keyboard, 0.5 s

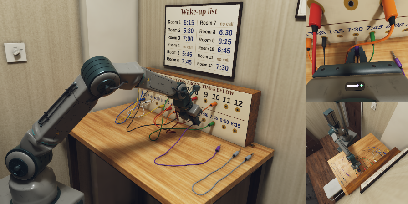R 203 430 1048, 48 77 43, 67 0 -74, 13. Camera 497, 0 31 95, 100 -2 0

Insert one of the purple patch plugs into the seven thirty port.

> d19 w18 x13
